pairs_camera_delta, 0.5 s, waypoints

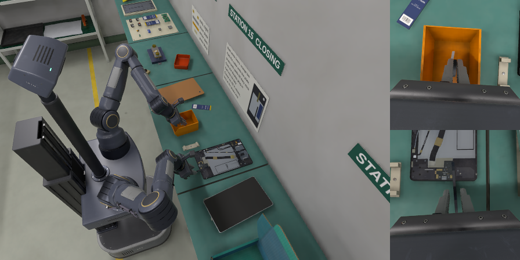R -9 197 1181, 50 33 80, 41 72 -55, 22. L -61 -43 1344, 51 36 78, 34 75 -57, 7. Base. Camera 1897, -1 -61 -80

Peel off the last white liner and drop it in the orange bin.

R: position x=-1 y=+11 z=+15 rotation rx=-0.2 ry=+0.1 rz=+0.2 grip=+1 | L: position x=+0 y=+1 z=+1 rotation rx=+0.0 ry=+0.0 rz=+0.0 grip=+17 | base forward=+0 left=+0 turn_left=+0.0
